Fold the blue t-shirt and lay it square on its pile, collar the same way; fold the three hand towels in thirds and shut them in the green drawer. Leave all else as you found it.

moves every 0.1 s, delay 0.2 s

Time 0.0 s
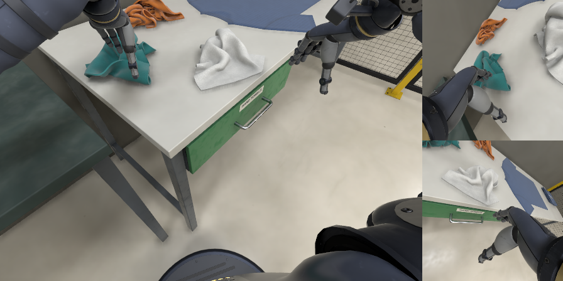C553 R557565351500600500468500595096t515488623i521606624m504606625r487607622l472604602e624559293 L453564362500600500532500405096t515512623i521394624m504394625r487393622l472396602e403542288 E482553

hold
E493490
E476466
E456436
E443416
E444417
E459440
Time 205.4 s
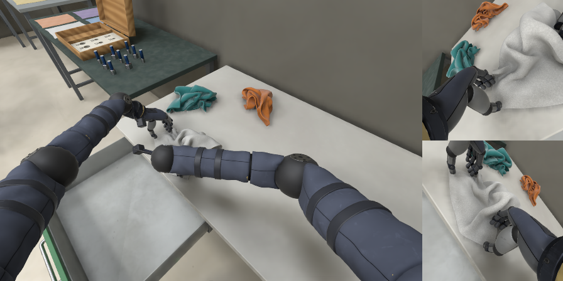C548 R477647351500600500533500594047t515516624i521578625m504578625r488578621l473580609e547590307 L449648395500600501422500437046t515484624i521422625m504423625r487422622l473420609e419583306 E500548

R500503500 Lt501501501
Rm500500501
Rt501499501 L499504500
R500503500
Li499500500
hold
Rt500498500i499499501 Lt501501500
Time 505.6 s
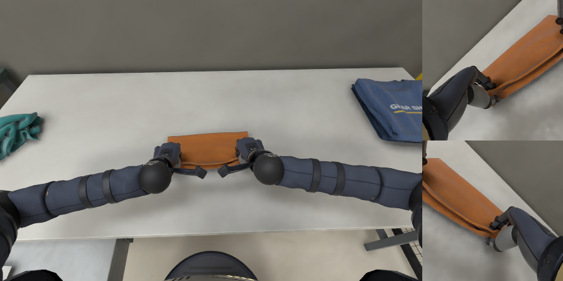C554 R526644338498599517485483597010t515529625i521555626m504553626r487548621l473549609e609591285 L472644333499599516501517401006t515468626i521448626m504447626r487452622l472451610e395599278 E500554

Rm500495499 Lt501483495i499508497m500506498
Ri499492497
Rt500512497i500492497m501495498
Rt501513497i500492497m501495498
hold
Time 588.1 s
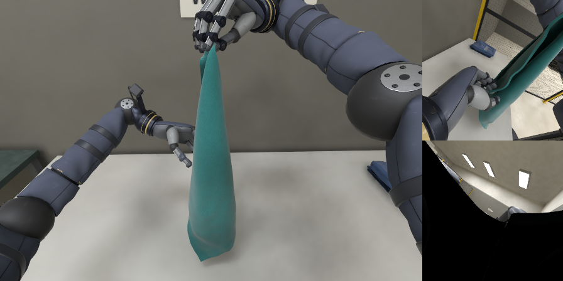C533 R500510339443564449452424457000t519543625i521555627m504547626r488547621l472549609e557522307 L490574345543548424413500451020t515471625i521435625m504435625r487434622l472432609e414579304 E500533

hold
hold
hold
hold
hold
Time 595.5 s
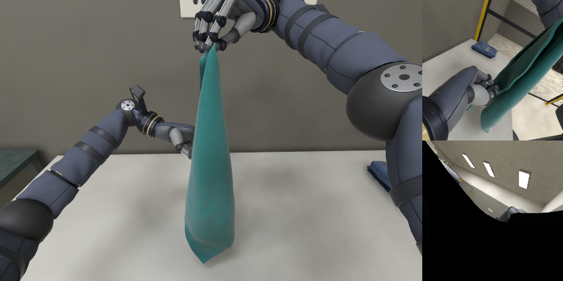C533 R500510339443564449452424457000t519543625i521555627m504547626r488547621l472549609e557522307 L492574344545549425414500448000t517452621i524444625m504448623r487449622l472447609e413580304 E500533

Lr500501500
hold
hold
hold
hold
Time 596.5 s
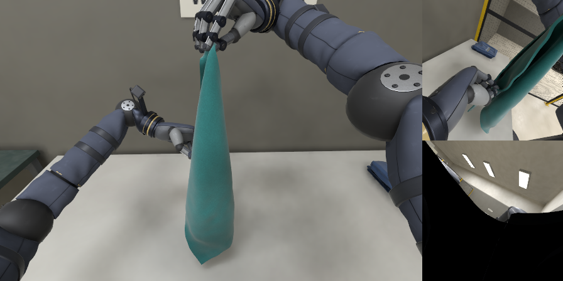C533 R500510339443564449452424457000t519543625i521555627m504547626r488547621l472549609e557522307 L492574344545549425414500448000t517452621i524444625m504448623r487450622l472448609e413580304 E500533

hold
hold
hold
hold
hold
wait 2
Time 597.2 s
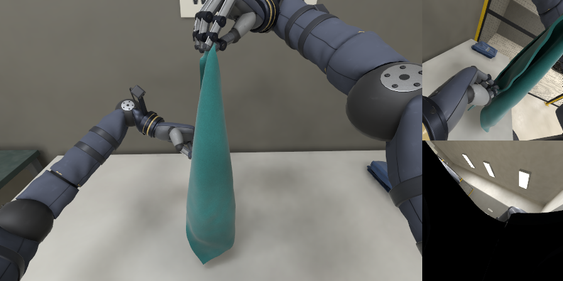C533 R500510339443564449452424457000t519543625i521555627m504547626r488547621l472549609e557522307 L492574344545549425414500448000t517452621i524444625m504448623r487450622l472448609e413580304 E500533

R501500500500502500500 L498498501500496500500
R501500501500504500500 L495496501500493500500
R503500502500507500500 L492494502500490500500
R503500502500509500500 L490493502500488501500
R504500502500509500500 L489492502501487501500t503472484
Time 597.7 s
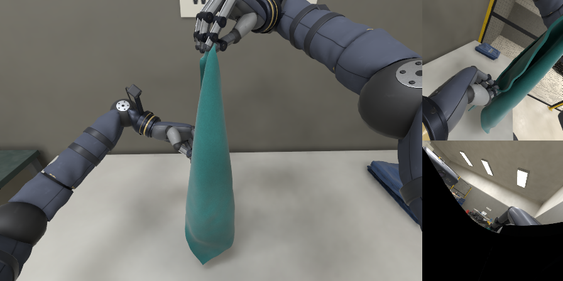C533 R500510340441564451450424459000t519543625i521555627m504547626r488547621l472549609e560520306 L491573345550549429418500442000t517452621i524444625m504448623r487450622l472448609e411581302 E500533

R504500503500509500500 L490491503501486500500
R504501504500509500500 L490491503500486500500
R505501503500509501500 L490492502500487501500t503473483m501507496
R505501503500509501500 L490491502501487501500t503472483i495521490l500501500e480493488
R506501503500510500500 L491490502501487500500
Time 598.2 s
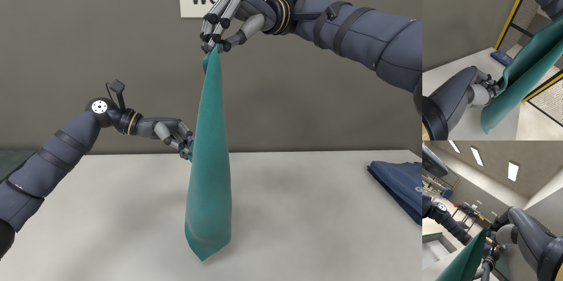C533 R502510342434564461444423468000t519543625i521555627m504547626r488547621l472549609e573516302 L486569347566550444435500424000t518451621i524443626m504448624r487450622l472448609e400581296 E500533

R506500503500510500500 L491490501502488501500
R506501503500509500500 L492490501503489503500i496522490
R506501503501509499500 L492488502505490505500
R506501503501510499500 L492488501507491506500i496522490
R507501502500510500500 L492488500508492507500
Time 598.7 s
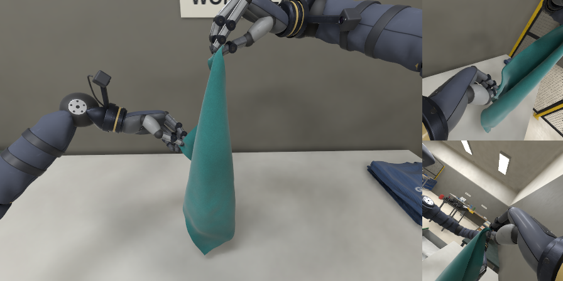C533 R505511345428564474439423478000t519543625i521555627m504547626r488547621l472549609e585514297 L481564349575555462454501411000t517451621i524443626m505448623r487450622l472449609e391577290 E500533

R507502502500510500500 L492487500509493507500
R508502503500510499500 L493487501509493507500t503473483
R508502503500510499500 L493487501508492507500
R508502503500510499500 L493487501508492507500
R508501503500510499500 L493486500509493507500m500507497
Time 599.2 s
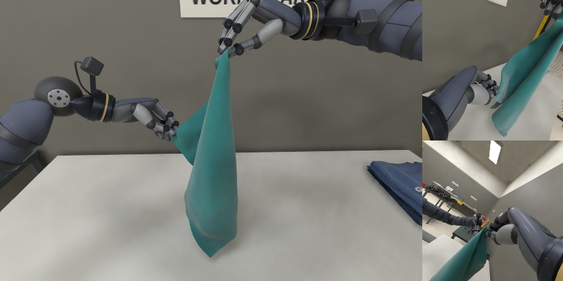C533 R508512347425565488435424490000t519543625i521555627m504547626r488547621l472549609e594511291 L477557350571568483467511406000t517451621i524443626m505449623r487450622l472449609e386570287 E500533

R509501503500510500500 L494486500509493507500
R509502503500510500500 L494486501508492507500
R509502504501510499500 L495486501508492508500
R509502504501510499500 L495486501508493508500
R508502504500510499500 L496486501508493507500
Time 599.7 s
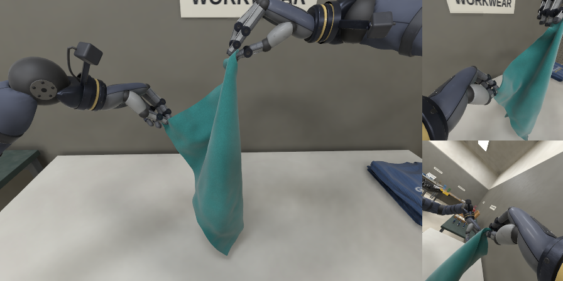C533 R513513349425566502434425503000t519543625i521555627m504547626r488547621l472549609e602510284 L473550352562578505479522405000t517451621i524443626m505449623r487450622l472449609e383563286 E500533

R508503504500510499500 L497486501509492507500
R508502504500510499500 L498486502509492507500
R508502504500510499500e510502491 L498486502508493507500
R508502505500510500500e511504492 L498486503508493507500
R507503506499510500500e508502492 L498486503509492507500
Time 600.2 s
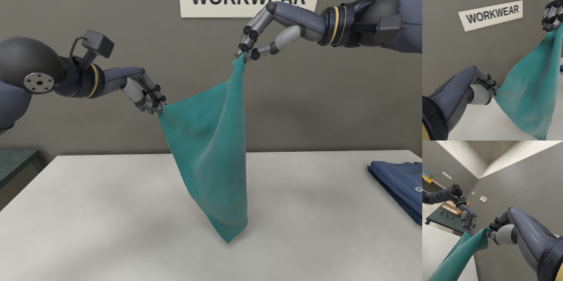C533 R517515352428568516434426515000t519543624i521555627m504547626r488547621l472549609e608509277 L470543353548584526489535407000t517451621i524443626m505449623r487450622l472449609e384557287 E500533

R507502506499511499500 L499486503509492507500
R507502505500510499500 L499485503508492508500
R507502505500510499500 L498484504508492508500
R508503507500510499500 L499485504508493507500e507486505
R508503507500510499500 L500485505509493507500e506486504
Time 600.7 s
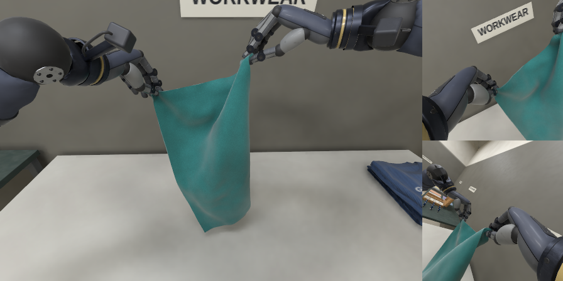C533 R522516356433568529438427528000t518543624i521555627m504548626r488547621l472549609e612509272 L469535356531584545497548412000t517451621i524443626m505449623r487450622l472449609e387551290 E500533

R508503507500511499500e504499493 L500485505509492507500
R507502507499511499500e502498494 L500485505508492507500
R507502507499510499500e499494493 L500485505508492507500
R507503507500510499500e497492493 L500485506509492507500
R507503507500510499500 L500485506508493507500
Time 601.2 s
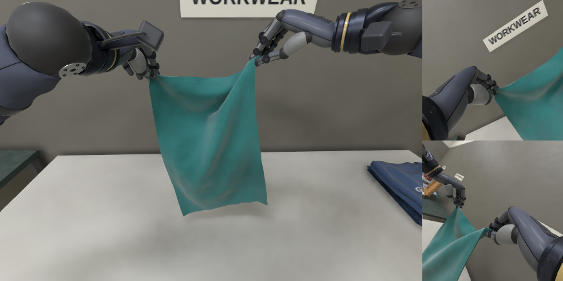C533 R526518361441570541443428541000t518543624i521555627m504548626r488547621l472549609e614508268 L468526360513578561501561421000t518451621i524443626m505449623r487450622l472449609e392544293 E500533

R506502506500508499500 L500487504506494506500
R504501504500505499500 L501492503505496504500
L500496502503498502500
R500500501500501500500 L500499501
hold
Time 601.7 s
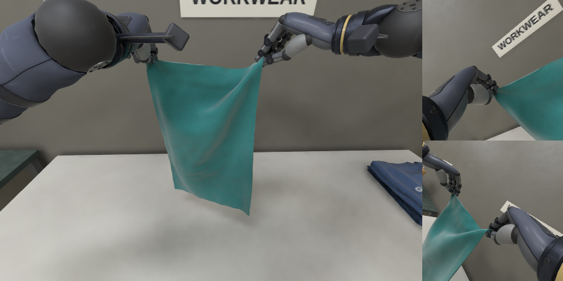C533 R530519364449571548448429548000t518543624i521555627m504548626r488547621l472549609e612504265 L467520362498571570502570429000t518450621i524443626m505449623r487450622l472449609e397538296 E500533

hold
hold
hold
R500499499
hold
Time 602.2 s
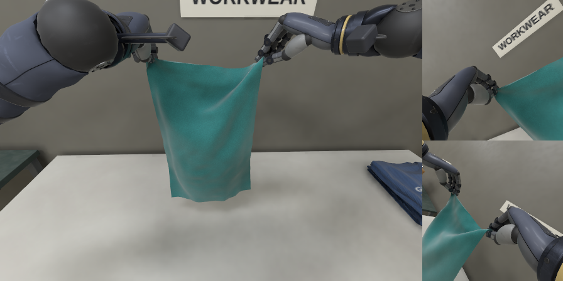C533 R530519364449571549449429549000t518543624i521555627m504548626r488547621l472549609e612504265 L467520363498571570502571429000t518450621i524443626m505449623r487450622l472449609e397538296 E500533

hold
R500500499
hold
hold
hold
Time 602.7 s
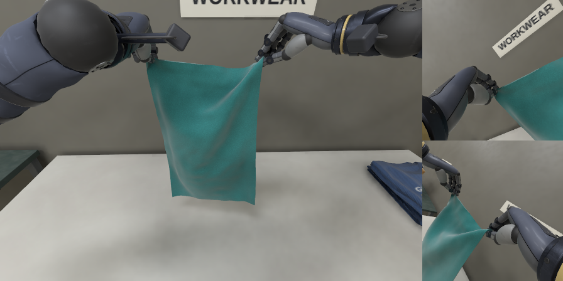C533 R529519364449571549449429549000t518543624i521555627m504548626r488547621l472549609e612503265 L467520363498571570502570429000t518450621i524443626m505449623r487450622l472449609e397538296 E500533

hold
hold
hold
hold
hold
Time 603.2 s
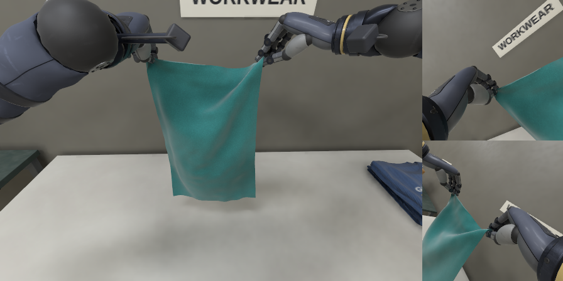C533 R530519364449571549449429549000t518543624i521555627m504548626r488547621l472549609e612503265 L467520363498571570502570429000t518450621i524443626m505449623r487450622l472449609e397538296 E500533

hold
hold
hold
hold
hold
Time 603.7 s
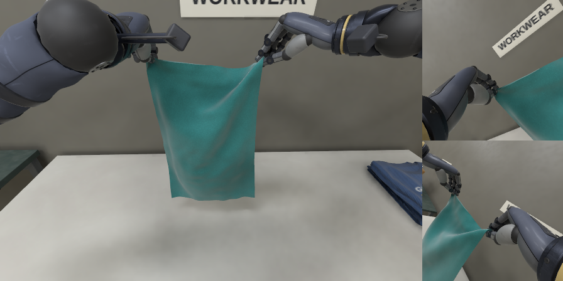C533 R530519364449571549449429549000t518543624i521555627m504548626r488547621l472549609e612503265 L467520363498571570502570429000t518450621i524443626m505449623r487450622l472449609e397538296 E500533

hold
hold
hold
hold
hold
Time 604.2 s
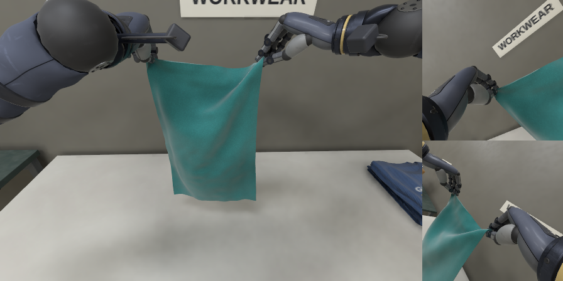C533 R530519364449571549449429549000t518543624i521555627m504548626r488547621l472549609e612503265 L467520363498571570502570429000t518450621i524443626m505449623r487450622l472449609e397538296 E500533

hold
hold
hold
hold
R500500507 L499500506
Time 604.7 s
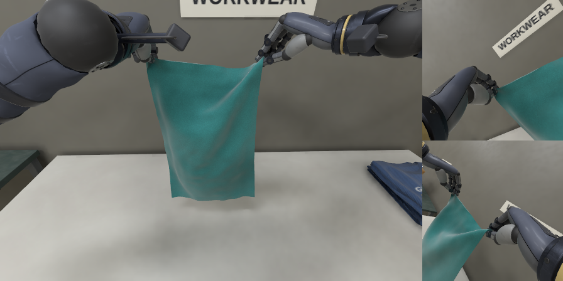C533 R530519364449571549449429549000t518543624i521555627m504548626r488547621l472549609e612503265 L467520363498571570502570429000t518450621i524443626m505449623r487450622l472449609e397538296 E500533

R501500515500501500500 L498500513
R501501523 L497501520501500500500
R502502529500501500500 L497502524
R502503530500502500500 L497502525501500500500
R501503528 L497503525502500500500
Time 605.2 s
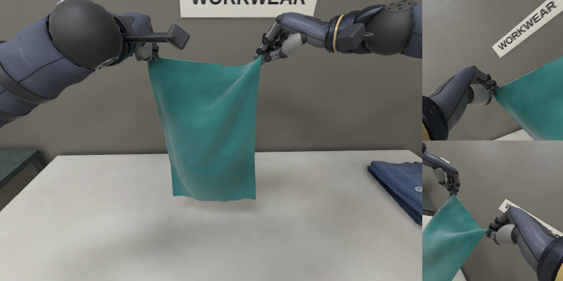C533 R530520372449571549449429549000t518543624i521555627m504548626r488547621l472549609e610504269 L466520369498570571502571430000t518450621i524443626m505449623r487450622l472449609e398539297 E500533

R501503527500502501500 L497503524
R501503526 L498503523e502502502
R501505526500502500500 L498504523502501500500
R501505525 L498505523
R500506525 L499506523501500500500
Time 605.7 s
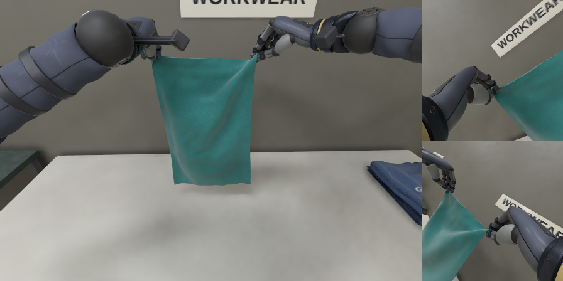C533 R531522387450571550451429551000t518543624i521555627m504548626r488547621l472549609e603507280 L465522383498569572502572431000t518450621i524443626m505449623r487450622l472449609e400542299 E500533

R500508525501502500500 L499507524
R500511526 L500511525501500500500
R499515526501502501500 L499515526502500500500
R499519525 L499518526
R499520523501502501500 L499520523e506508504
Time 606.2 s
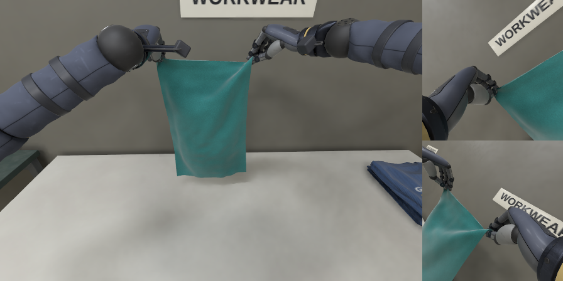C533 R531527402452571552452429552000t518543624i521555627m504548626r488547621l472549609e596513291 L464527396498568573502573432000t518450621i524443626m505449623r487450622l472449609e404545302 E500533

R500521517 L500521516e504508503
R500521509 L500521509e500509501
R500521499500499500500 L500522500499500500500e498511500
R501522492500498499500 L500521492497500500500e495510498
R501524487499498499500 L500523487496500500500e493510497
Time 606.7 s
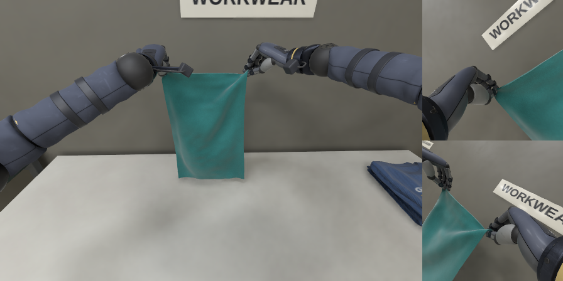C533 R530539411452570553453428552000t518543624i521555627m504548626r488547621l472549609e591523299 L464539406498568574502574432000t518450621i524443626m505449623r487450622l472449609e407551304 E500533

R500523483499497499500 L501523484496500500500e489508494
R500524481499497499500 L500524482495500500500
R501523481499497499500 L500522481495500500500
R501520481499497499500 L500520481495500500500
R501520481498497499500 L501520481494500500500
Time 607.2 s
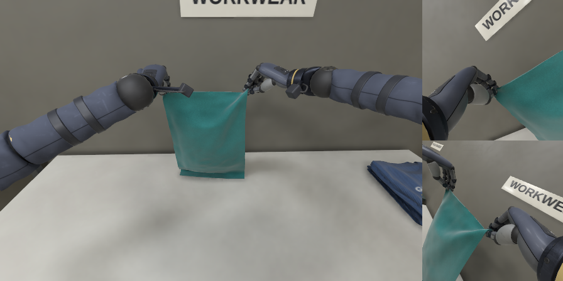C533 R530551403451571550450430551000t518543624i521555627m504548626r488547621l472549609e600529297 L464551398498573568502568427000t518450621i524443626m505449623r487450622l472449609e402555302 E500533

R500519480498497499500 L500518481493500500500
R500518480499497499500 L500518480493500500500
R501518479499497499500 L500518479494500500500
R501517478498497499500 L501517479494500500500
R500517477498498498500 L501516478493500500500e493500495
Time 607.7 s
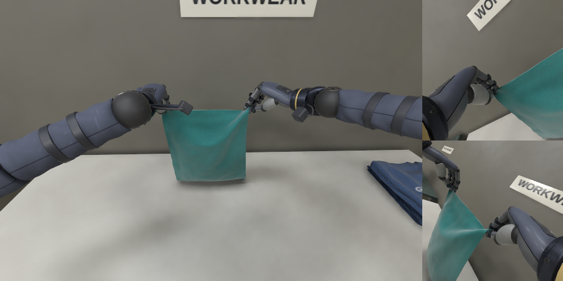C533 R531562392450573545446432549000t518543624i521555627m504548626r488547621l472549609e608533293 L464562387498580560502560420000t518450621i524443626m505449623r487450622l472449609e398559299 E500533

R500517477499498498500 L500516478493500500500
R500517477499497499500 L500516478494500500500
R501517478498497499500 L501517479494500500500
R501517479498497499500 L501517480493500500500
R500517479499497499500 L500518479493500500500
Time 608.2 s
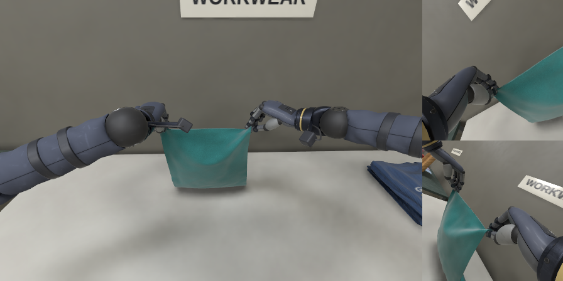C533 R531572379450576541442435548000t518543624i521555627m504548626r488547621l472549609e616537287 L465572375499586550502550414000t518450621i524443626m505449623r487450622l472449609e394561296 E500533

R500518479499497499500 L500518479493500500500
R501518479499497498500 L500517480493500500500
R500518478499497498500 L500517480492500500500e497500497
R500518478499498499500 L501518480492500500500
R501518479499498499500 L501517480493500500500
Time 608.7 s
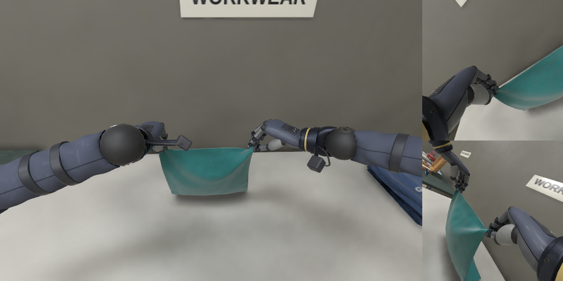C533 R531582368450578537437437547000t518543624i521555627m504548626r488547621l472549609e621541282 L465582363499592539502539408000t518450621i524443626m505449623r487450622l472449609e392564294 E500533

R501517479499497499500 L501518480493500500500
R500518479499497499500 L500518480493500500500
R500518479498497499500 L500518480492500500500
R500518479498497498500 L500518479492500500500
R500518479 L501518480493500500500
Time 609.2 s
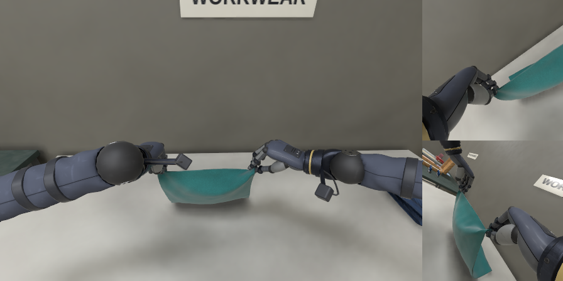C533 R532592356450580534434439545000t518543624i521555627m504547626r488547621l472549609e626547277 L465592351499596526502526404000t518450621i524443626m505449623r487450622l472449609e390566292 E500533

R500518479499498499500 L501518480493500500500
R501518479499497499500 L501517480492500500500e498501498
R501518479500497499500 L500518480492500500500
R501518479500497499500 L500518480492500500500
R500518478499497499500 L500518479491500500500
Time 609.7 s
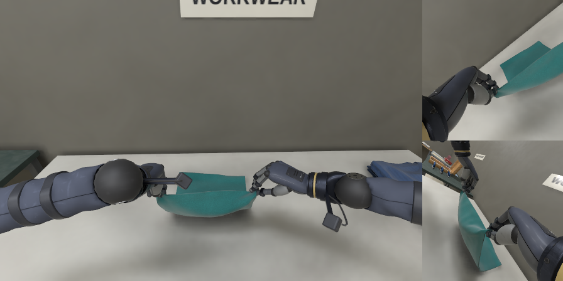C533 R532602344450581530431442543000t518543624i521555627m504547626r488547621l472549609e629551272 L466602340500599512503513401000t518450621i524443626m505449624r487450622l472449609e389569290 E500533

R500518479499497499500 L500518480492500500500
R500518479 L500518480492500500500
R501518479500497500500 L501518480492500500500
R500518478499497499500 L501518480492500499500
R500517478499497499500 L501517480492500499500
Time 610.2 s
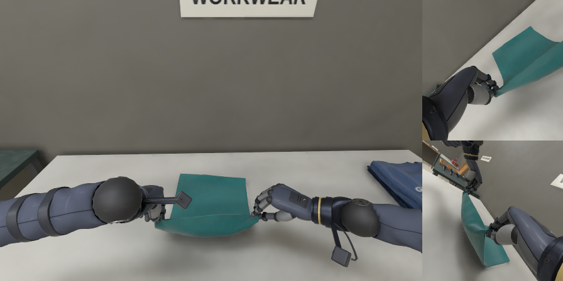C533 R532613331450582527428443539000t518543624i521555627m504547626r488547621l472549609e633559265 L466613327500600496503496400000t518450621i524443626m505449624r487450622l472449609e388574288 E500533

R500517478500497500500 L500517480492500500500
R501517479500498500500 L500518479491500500500
R501517478500498500500 L501518479491500500500
R501517478500497500500 L501517479491500500500
R500517477 L500517479491500500500e499504497
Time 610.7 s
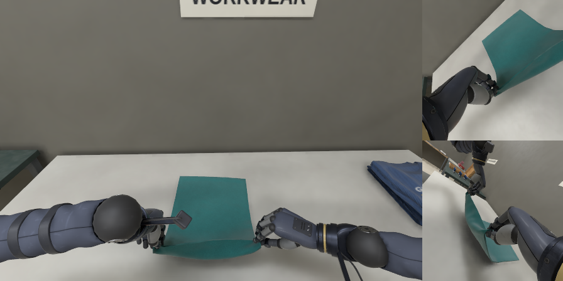C533 R533623319449583524426444536000t518543624i521555627m504547626r488547621l472549609e635565258 L466623315501598480503480402000t518450621i524443626m505449624r487450622l472449609e387578286 E500533

R500516477500498500500 L500517479491500500500
R501517478500497500500 L500516479491500500500
R500516478500497500500 L501516480491500500500
R500513483 L500513484493500500500
R500508488499499500500 L500509489495501500500
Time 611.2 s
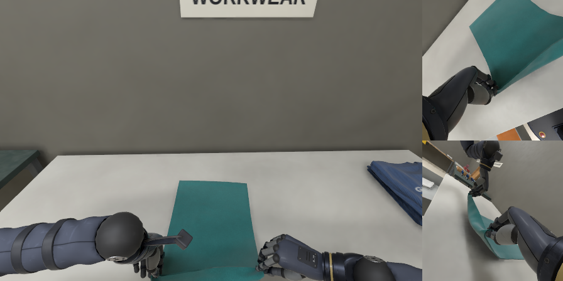C533 R533632307448583522424444532000t518543624i521555627m504547626r488547621l472549609e636571252 L467632303501593464503464407000t518450621i523443626m505449624r487450622l472449609e387582284 E500533

R500504494 L500504494497501500500
R500501498
hold
hold
hold
hold
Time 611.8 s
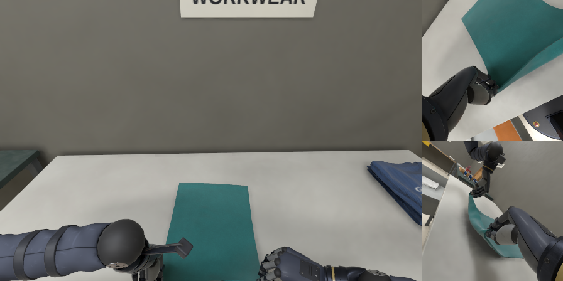C533 R533634304448583521424444532000t518543624i521555627m504547626r488547621l472549609e636572250 L467634299501591459502459409000t518450621i524442626m505449624r487450622l472449609e387583283 E500533

E500502
E500519
E500546
E500571
E500577
E500561
hold
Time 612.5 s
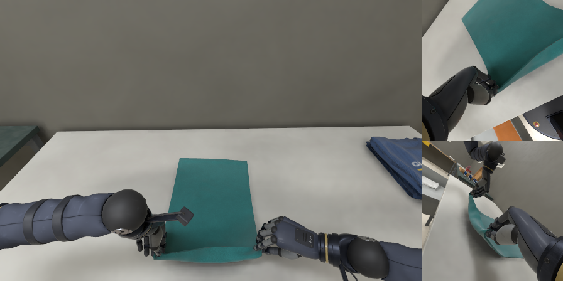C542 R533631305448583521424444532000t518543624i521555627m504547626r488547621l472549609e636568252 L467631301501591459502459409000t518450621i524442626m505449624r487450622l472449609e387580285 E500542

hold
hold
hold
hold
hold
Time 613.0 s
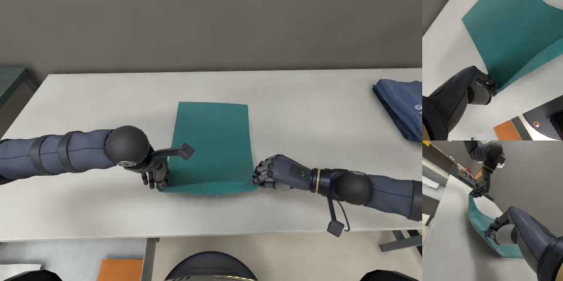C555 R533626308448583521424444532000t518543624i521555627m504547626r488547621l472549609e636564255 L467626305501591459502459409000t518450621i524442626m505449624r487450622l472449609e387575288 E500554

L500500501
R500498504501501500500 L500498505
R500496510 L500495511
R501494515501502501500 L500493517
R501493518501503502500 L500492521
R501494519501503502500 L501493523500501499500
R501495520501503501500 L501495523
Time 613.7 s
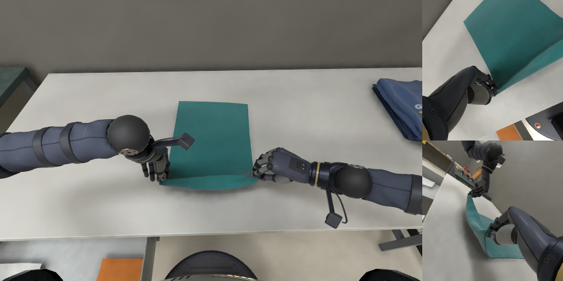C555 R533624314448582524425443534000t518543624i521555627m504547626r488547621l472549609e636564256 L467624310501591459502459409000t518450621i524442626m505449623r487450622l472449609e387574290 E500554

R500498521501504501500 L500497523
R500500521502504502500 L500499524499501500500
R501500521502504503500 L500500524498501500500
R501500522501504502500 L500500524498501500500e507496508
R500500521501504502500 L500500524499501500500e508495509
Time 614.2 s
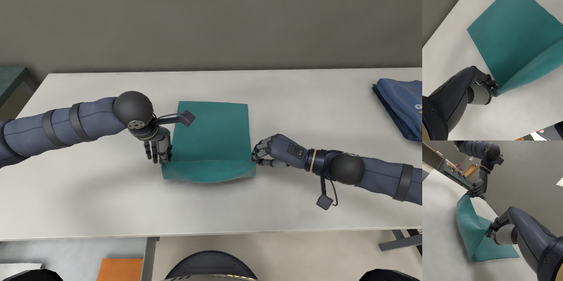C555 R534623325447580529429440537000t518543624i521555627m504547626r488547621l472549609e634567259 L467622323501591458500458409000t518450621i524442626m505449623r487450622l472449609e390572293 E500554

R500499521502504502500 L501500524499502500500
R501500520502504502500 L500501523498502500500
R501501520502504502500 L500501523498501500500
R501504520502504503500 L501504523497500500500
R501507520502504503500 L501507523497500500500
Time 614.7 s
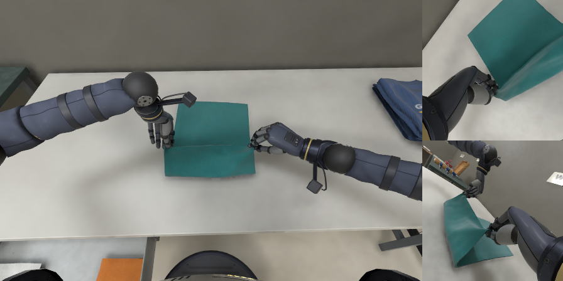C555 R534622337446577535435436540000t518543624i521555627m504548626r488547621l472549609e632572263 L467623336499589454498454411000t518450621i524442626m505449623r487450622l472449609e395571298 E500554

R500510520501505502500 L501511522497501500500
R500512519501505502500 L501513521497501500500
R500513518502504502500 L501514520497501501500
R501514517502504502500 L500515520498501501500
R501515517501504501500 L501516519498500500500
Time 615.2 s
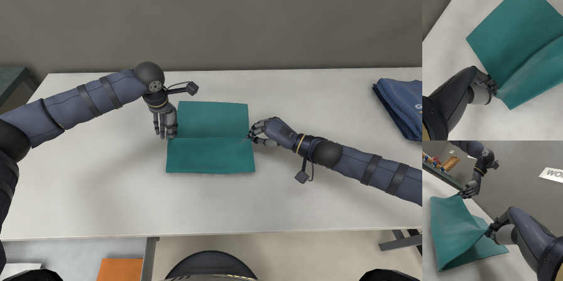C555 R534627348446573541441432544000t518543624i521555627m504548626r488547621l472549609e627581265 L468628348499586449497449414000t517450621i524442626m505449623r487450622l472449609e402572303 E500554

R500515516501505501500 L501516517498500500500
R500516515501505501500 L500517516498500500500
R500516514501505501500 L500517515498500500500
R500513511501504500500 L501514511498500500500
R500510506501503500500 L501510507
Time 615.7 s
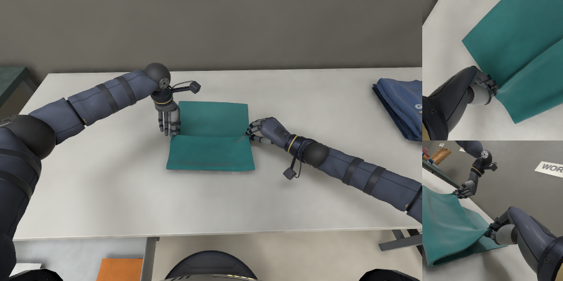C555 R534637358447571547447429547000t518543624i521555627m504548626r488547621l472549609e619592267 L468638359498583444496444417000t517450621i524442626m505449623r487450622l472449609e413576307 E500554

R501505503 L500506504
R500501500500501500500 L499502501
L500500499500500500500
hold
L500499500
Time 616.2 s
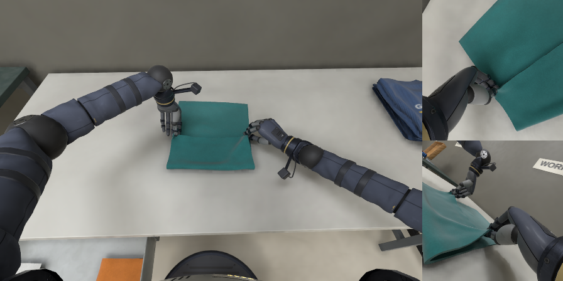C555 R534639360449571549449429548000t518543624i521555627m504548626r488547621l472549609e617595267 L468641361498582443496443418000t517450621i524442626m505449623r487450622l472449609e415577308 E500554

hold
R500500500 L500499501
L500499501
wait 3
R500500501 L501500503
R500500502 L501501506499500500500
R500500504 L500501509
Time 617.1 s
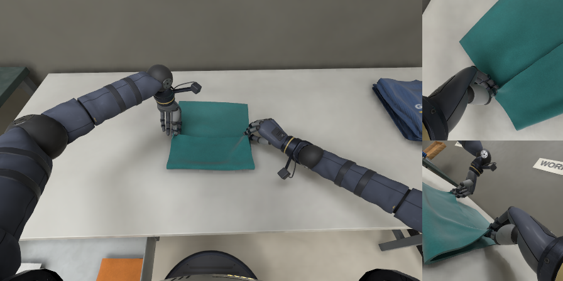C555 R534639360449571549449429548000t518543624i521555627m504548626r488547621l472549609e617595267 L468640361498582443496443418000t517450621i524442626m505449623r487450622l472449609e415577308 E500554

R501501504 L500501510e509495505
R501501503 L500501509500500501500
R500500502 L501500506
hold
L500500501
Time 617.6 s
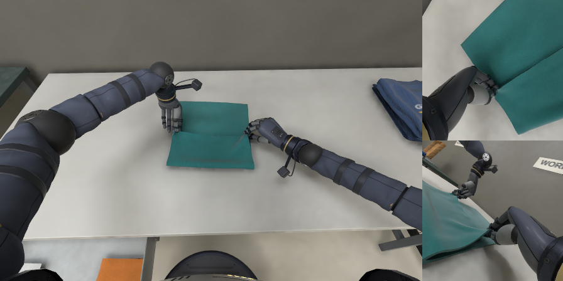C555 R535640361449571549449429548000t518543624i521555627m504548626r488547621l472549609e617595268 L468641366498582442497442418000t517450621i524442626m505450623r487450622l472449609e420575310 E500554

hold
R500500500499500501500
L500500499
R500500500500500500500
hold
